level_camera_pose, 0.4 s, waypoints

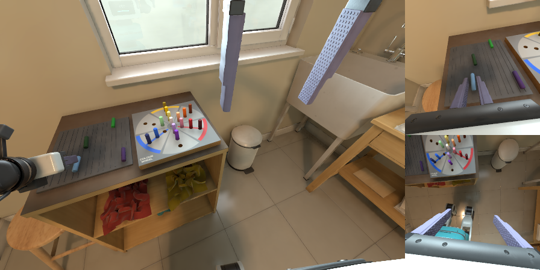R 105 127 210, 0 100 0, 99 0 15, 128. L -428 392 273, -26 71 66, 93 1 36, 24. Base. Camera 451, 0 71 70, 100 0 0
R526532303500600500599500515128 L393598318474571566593501536024 B500500500

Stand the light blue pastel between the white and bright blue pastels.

L393604318475571566594500535024
